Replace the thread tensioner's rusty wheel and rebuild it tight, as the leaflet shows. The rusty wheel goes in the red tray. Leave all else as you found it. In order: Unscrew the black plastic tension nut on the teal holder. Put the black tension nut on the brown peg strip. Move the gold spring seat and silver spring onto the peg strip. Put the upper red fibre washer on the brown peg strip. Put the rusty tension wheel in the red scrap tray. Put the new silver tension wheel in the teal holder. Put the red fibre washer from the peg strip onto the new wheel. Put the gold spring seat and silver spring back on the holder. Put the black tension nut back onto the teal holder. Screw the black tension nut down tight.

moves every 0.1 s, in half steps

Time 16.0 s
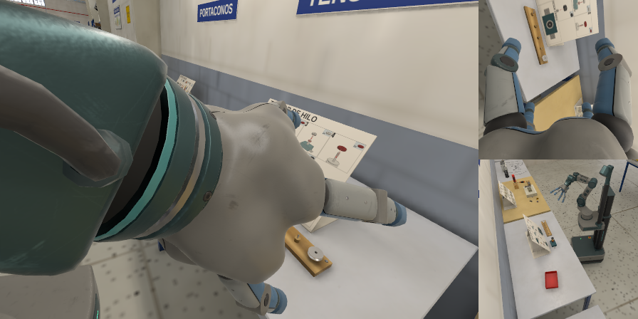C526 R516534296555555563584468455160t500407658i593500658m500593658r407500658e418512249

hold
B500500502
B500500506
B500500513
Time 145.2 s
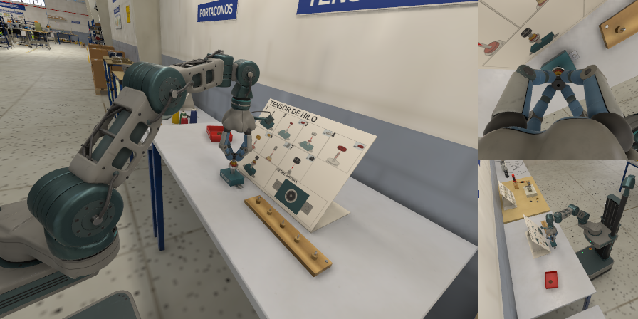C526 R506579418500600500427500432021t500481655i520500656m500520657r480500656e460522367

R500498500500496500500t500499500i501500500m500501500r499500500
R500498500500478500500t500497500i503500500m500503500r497500500
R500500500500454500500t500495500i504500500m500504500r496500500
R500500500500424500500
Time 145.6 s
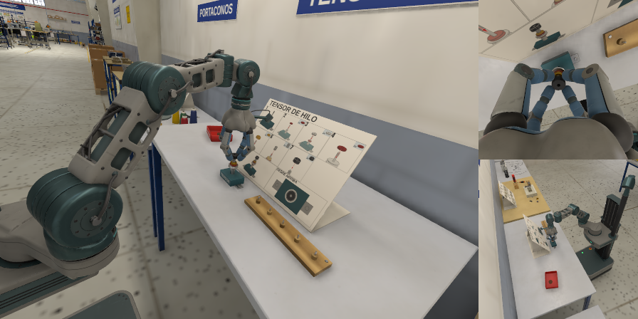C526 R506578418500600500439500421028t500477656i523500657m500524657r477500656e460522367

R500500500500402500500t500498500
R500500500500392500500t500498501i503500500m500503500r497500500
R499498498500390500500t500497501i503500500m500503500r497500500
R502498499500390500500t500497501i503500501r497500501
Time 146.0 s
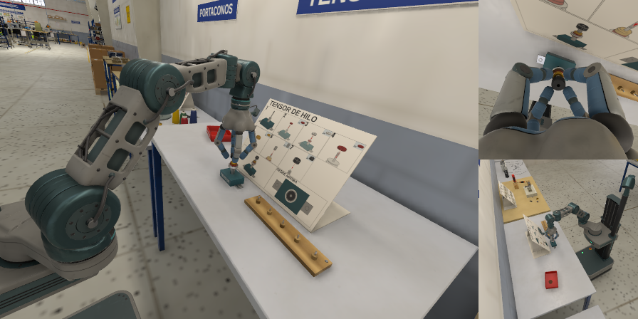C526 R506579418500600500521499402035t500473657i527500657m500527657r473500657e460521363

R502498499501390502500m500502500r498500501
R501498502501390502500t500498501r498500501e506496493
R502496499500392500500i501500500
R500498500500392500500e497492499
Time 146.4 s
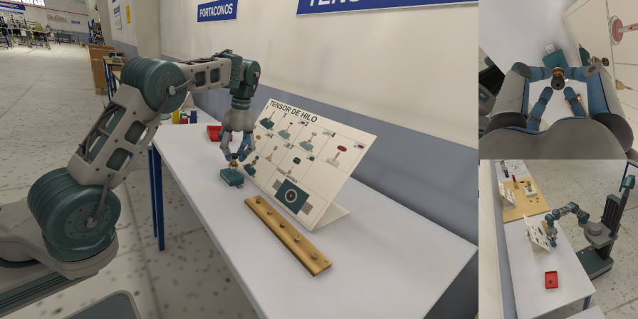C526 R506578418500600500586500448039t500471658i528500657m500529657r472500658e461520362

R500500500500390500500
R498500501500390500500
R500500500500390500500e500502500
R502500499500390500500
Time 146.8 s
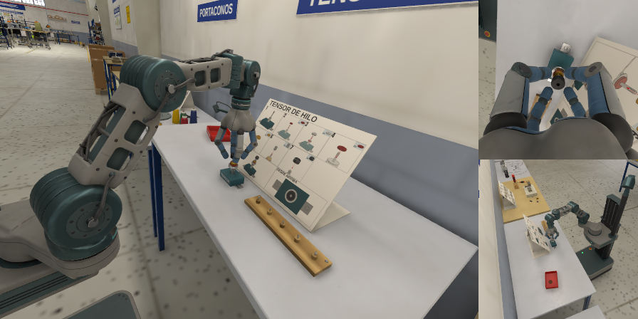C526 R506578418500600500596500527039t500471658i529500657m500529657r471500658e461519362

R501500502500390500500e503502501
R500500500500392500500e505514498
R498500501500390500500
R499500498500390500500
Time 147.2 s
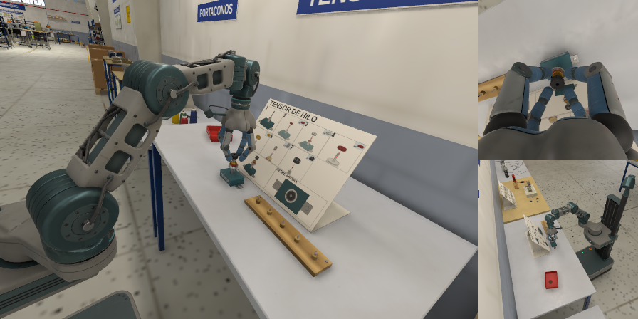C526 R506578418500600500555500583039t500471658i529500657m500529657r471500658e463521361

R502502499500392500500
R500502500500392500500
R498500501500390500500
R499500498500390500500
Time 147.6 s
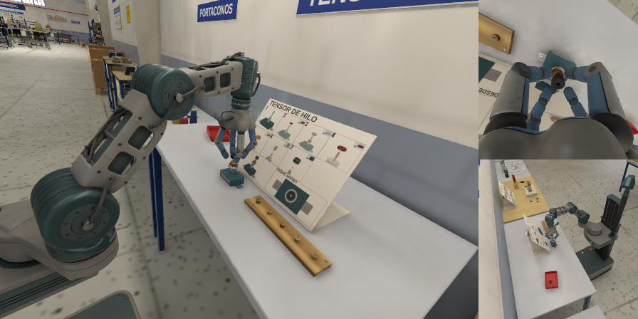C526 R506578418500600500467500595039t500471658i529500657m500529657r471500658e466522361

R500500500500392500500
R500502500498392501500
R500502500498390501500
R500502500500390500500
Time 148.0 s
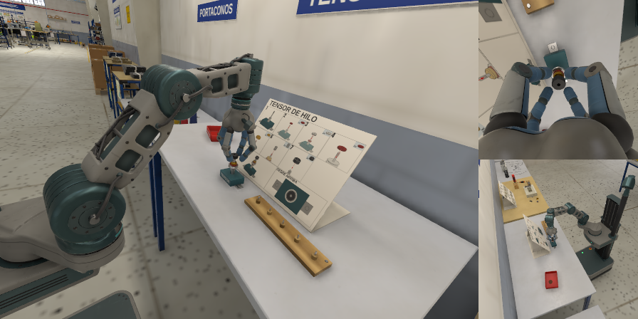C526 R506578418500600500409500541039t500471658i529500657m500529657r471500658e469522363

R500500500500392500500
R500500500500392500500
R500500500498398501500
R500500500498436501500
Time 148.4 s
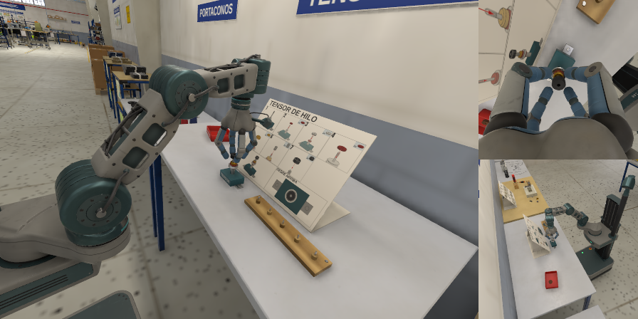C526 R506578418500600500405500468039t500471658i529500657m500529657r471500658e472522366

hold
R500500500500498500500
hold
hold
Rt500506500i495500500m500495500r505500500
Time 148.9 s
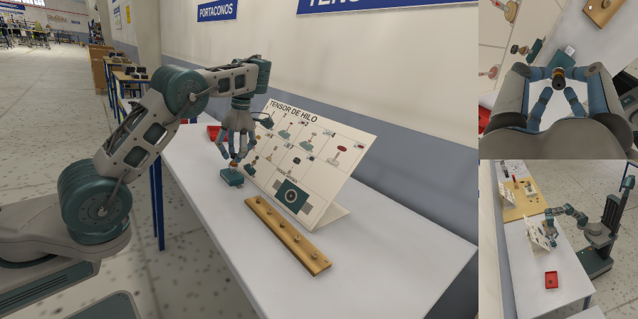C526 R506578418500600500407500464039t500471658i529500657m500529657r471500658e472522367

hold
Rt500506500r505500500
R500500500500502500500t500504500i495500500m500495500r505500500
R500500500500504500500t500503499i496500499m500496499r504500499
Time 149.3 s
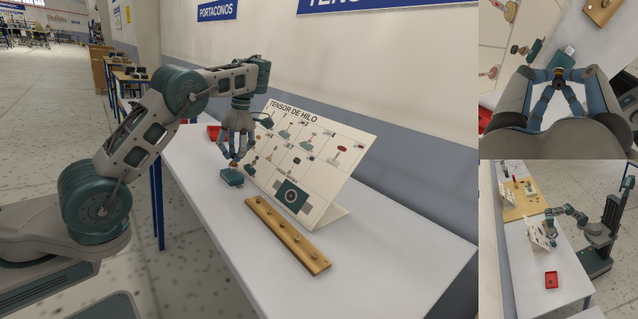C526 R506578418500600500406500465026t500479658i523500657m500523657r478500658e472522367

R500500500500510500500t500508496i488500495m500488495r512500495
R500500500500532500500t500508496i488500494m500488494r512500494
R500500500500558500500i489500495
R500498500500584500500t500508497i487500494m500486494r513500494
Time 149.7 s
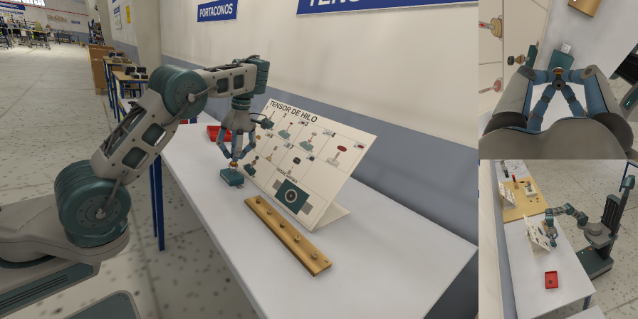C526 R506579418500600500400500495022t500481656i521500656m500521657r480500657e472522366

R500498500500600500500t500509496i485500493m500485493r514500493
R500498500502606499500
R498498501502608499500e479502479
R498498501500608500500t500508496i486500493m500486493
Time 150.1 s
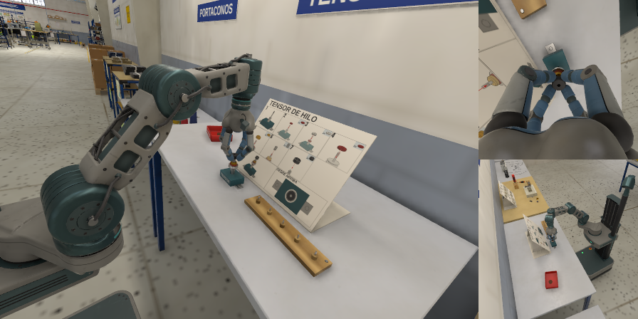C526 R506579418500600500426500567021t500481656i521500656m500521657r480500656e469522363

R498498501500608500500r512500494
R499498503500608500500
R501498502502608499500
R501498502499606498500
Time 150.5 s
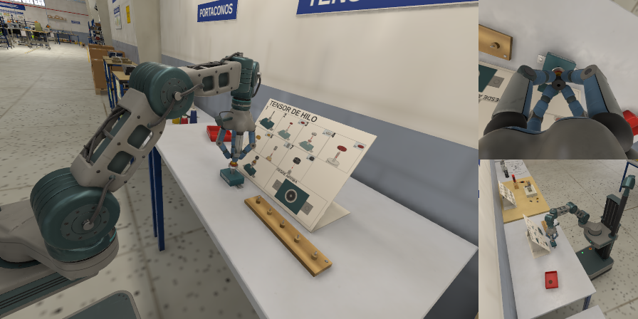C526 R506579418500600500497500600021t500481656i521500656m500521656r480500656e465522361

R501498502499608498500
R501498502500608500500t500509496r513500493
R501498502502608499500e491498500
R501498502500608500500
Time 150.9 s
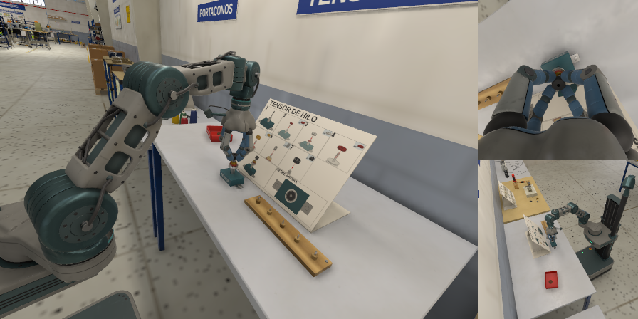C526 R506579418500600500570500572021t500481656i521500656m500521656r480500656e463522361

R501498502500608500500
R502498504500608500500e491484504
R501498502502608499500
R503498501502608499500i485500493m500485493r515500493
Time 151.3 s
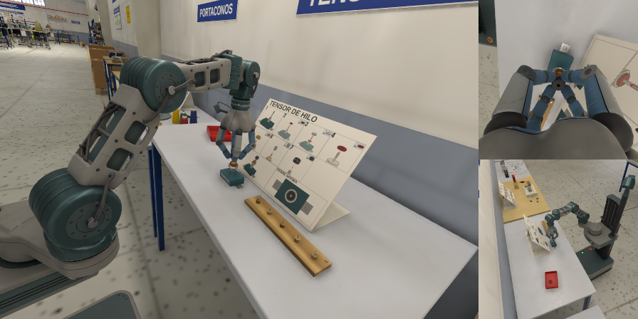C526 R506579418500600500600500499021t500481656i520500656m500521656r480500656e461520362

R503498501500608500500e500502500
R503498501500608500500
R503498501500606500500e497496499
R502498499502608499500
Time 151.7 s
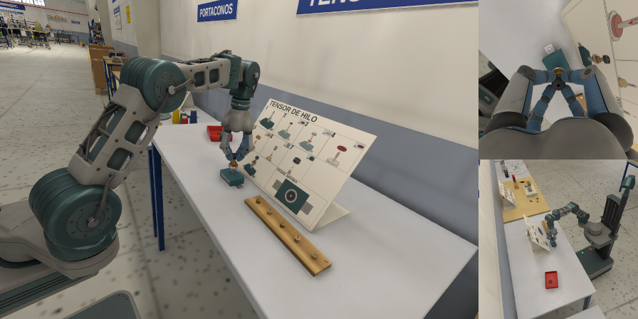C526 R506579418500600500570500428021t500481656i520500656m500521656r480500657e461520362

R502498499502608499500e499496498
R502498499500608500500i487500493m500486493r514500493
R502498499500604500500
R500498500500580500500
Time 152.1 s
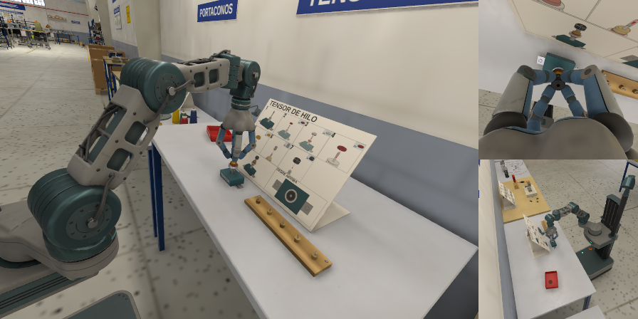C526 R506579418500600500501500400022t500480657i520500656m500521656r479500657e461520362

R499500498500554500500
R500500500500540500500
R500500500500536500500
R500500500500536500500
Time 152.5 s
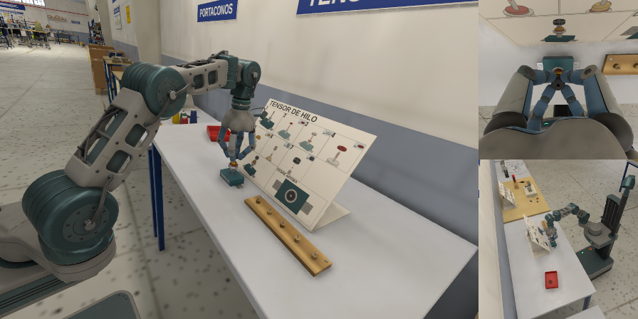C526 R506578418500600500471500404021t500481656i519500656m500521656r479500657e461522363

R500500500500536500500
R500500500500488500500i488500495r516500493
hold
hold
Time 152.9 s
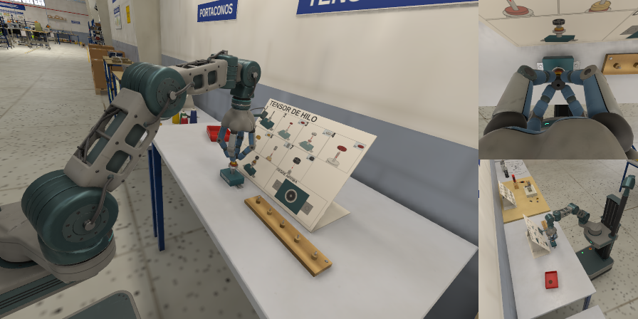C526 R506578418500600500474500403021t500481656i519500656m500521656r479500657e461522364

hold
hold
R500500500500516500500
R500500500500532500500t500508496i489500495m499487494r514500493
R500500500500536500500
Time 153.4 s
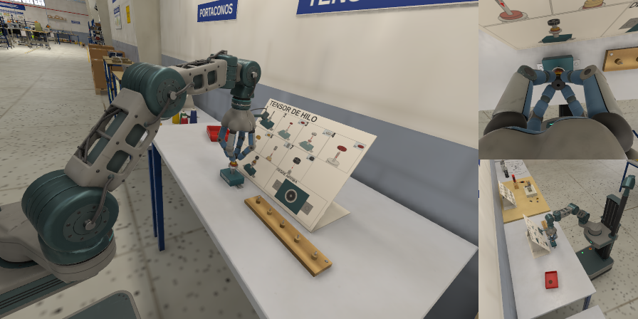C526 R506578418500600500463500407021t500481656i520500656m500521656r479500657e461523364

R500500500500536500500i490500495m499488494
R500500500500534500500t500507497m499487494
R498500501500530500500m499487494r515500492e496494515
R498500501499522498500t500508497i489500495m499486494
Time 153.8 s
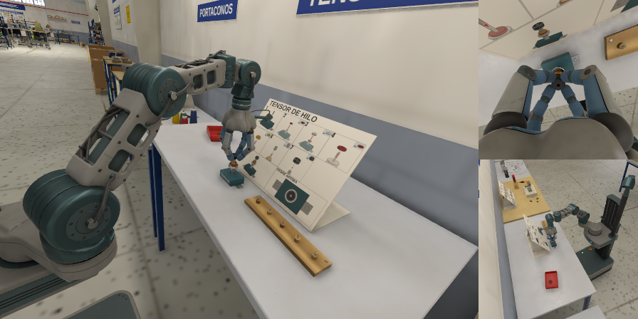C526 R506578418499600500442500419022t500481656i520500656m500521657r480500657e460523366

R500500500499514498500m499486494
R499500498500510500500i488500494m499486493
R500500500500508500500m499487493
R500500500498508501500t500507497i489500495m499488494r513500494
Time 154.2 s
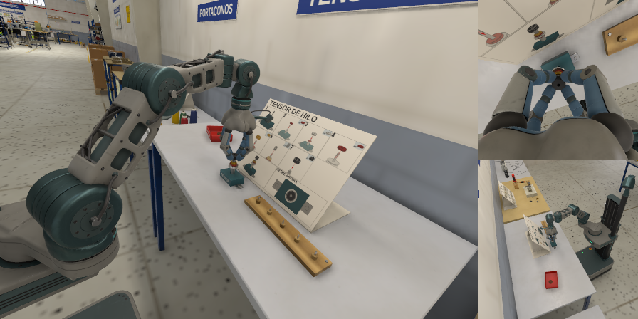C526 R506578418500600500436500423021t500481657i520500656m500521656r480500656e460522367

R500500500498508501500m499488495r512500494
R500500500500506500500i490500495m499489495
Rt500506497m498488495
Rm498488495r512500495
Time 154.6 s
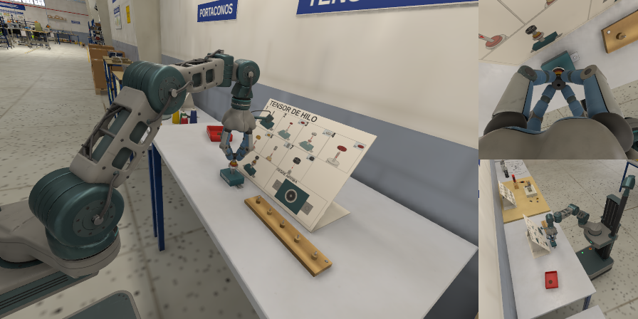C526 R506578418500600500433500426021t500481657i520500656m500521657r480500656e460522367

Rm498489495r511500495
Rt500505498i492500497m499491496r509500496
Rt500502500i497500499m500497499r503500499
R500500500500502500500t500499500i501500500m500501500r499500500
Rt500497500i503500500m500503500r497500500
Rt500495500i505500500m500505500r495500500
Rt500491500i509500500m500508500r492500500
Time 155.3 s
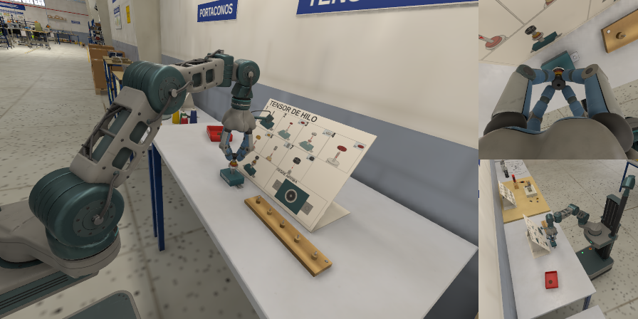C526 R506578418500600500433500426028t500477657i523500657m500524657r477500657e460522367

Ri506500500m500506500
hold
Ri501500501
hold
Rm500500501
Ri499500500
Rt500503499i494500498m500495499r505500499
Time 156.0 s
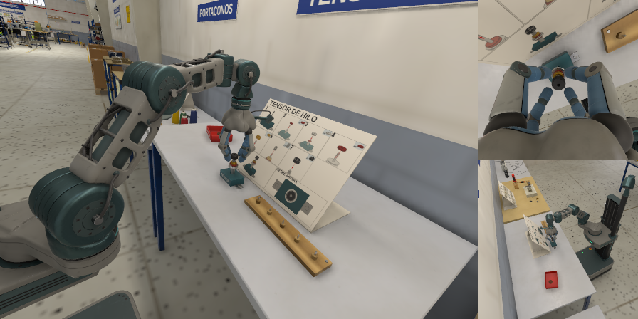C526 R506578418500600500432500426041t500470657i530500658m500530658r470500657e460522367

R500500500500496500500t500499501i499500500m500499500r499500501
R500500500500476500500t500503499i494500498m500494498r505500499
R500500500500454500500t500500501i502500501m500501501r499500501
R500500500500430500500
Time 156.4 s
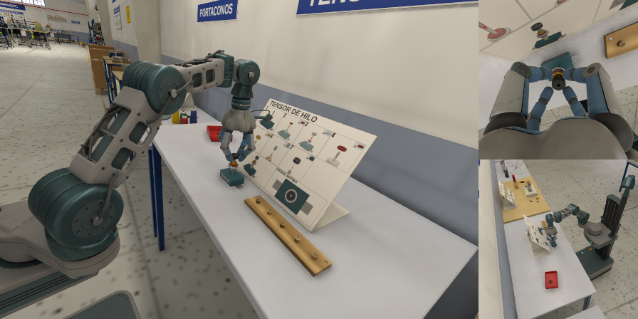C526 R506579418500600500446500416035t500472657i525500656m500526657r473500657e460522366

R500500500500412500500m500503501
R501498497501402502500
R502498499501402502500i501500500
R502498499500402500500
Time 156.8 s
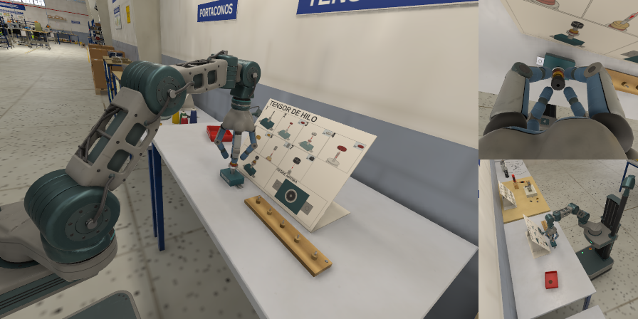C526 R506579418500600499512499401039t500471658i528500658m500529658r472500658e461522364

R500498500502408499500e503506492
R501496502503442501500
R502498499
R500500500500498500500
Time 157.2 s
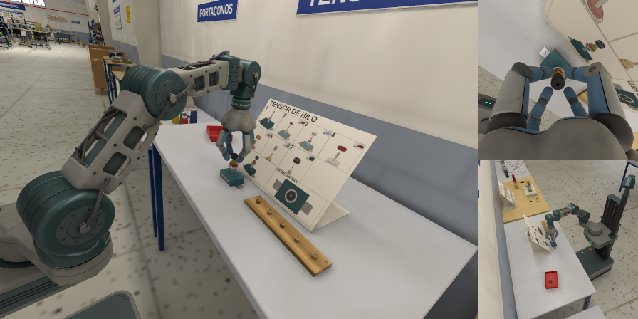C526 R507578418500600500553500415039t500471658i529500657m500529658r472500658e461524363

hold
hold
Rt500506500i495500500m500494500r505500500
hold
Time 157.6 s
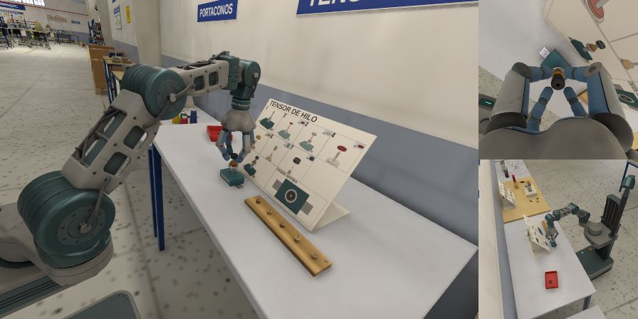C526 R506579418500600500553500415037t500473658i528500657m500528658r472500658e461523362

Rt500506500i495500500m500494500r505500500
R500500500500502500500t500504500i495500500m500495500r505500500
R500500500500504500500t500506498i492500497m500492497r508500497
R500500500500510500500t500510495i486500493m500486493r514500493
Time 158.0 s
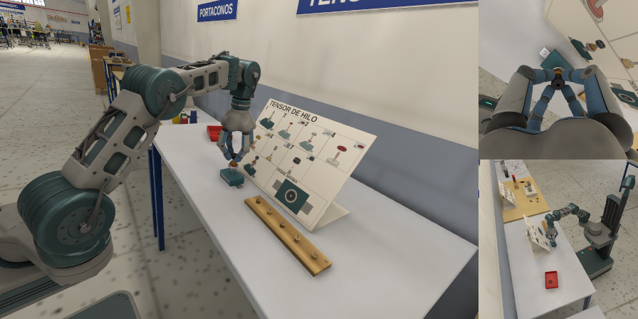C526 R506579418500600500552500415024t500479658i522500657m500522658r478500658e461523363

R501500502500532500500t500507496i491500495m500490495r510500495
R500498500500556500500t500505497i493500497m500492496r508500496
R500498500500576500500t500506498i493500497m500491496r509500496
R500498500500588500500t500508496i490500495m500487494r513500494
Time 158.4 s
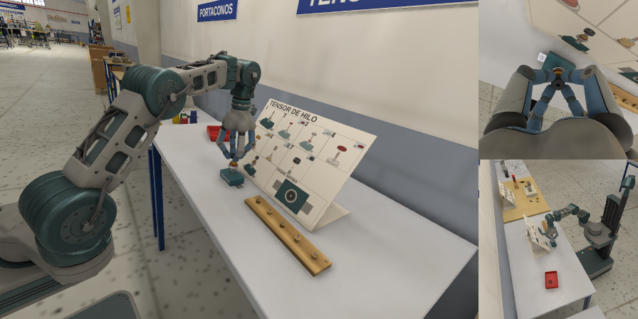C526 R506579418500600500518500402022t500480657i520500656m500521657r479500657e461523364

R500500500497592499500t500510496i487500494m500485493r515500493
R500502500497592499500
R500502500499592498500t500509496i488500495m500486493r514500493
R500500500500586500500t500508497i489500495m500486493e499500513
